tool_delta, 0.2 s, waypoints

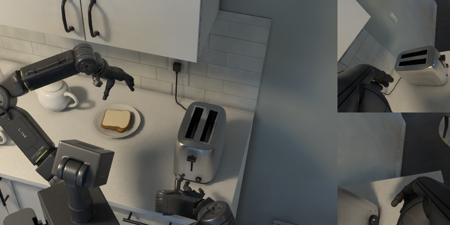R 104 1485 1102, 8 43 90, 87 42 -27, 23, tips 13 14 105, 13 64 105, 5 36 63, -8 34 56, -18 32 50. L -158 1165 1251, 0 100 0, -88 0 -48, 81, tips 13 10 103, 18 -89 104, 3 -90 105, -11 -90 102, -24 -88 86. Camera 2490, 1 71 71, 100 -1 0

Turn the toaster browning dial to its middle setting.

R486515543500501501501t500500500i500500500m499501499r500500500l500500500 L500500500500500500500
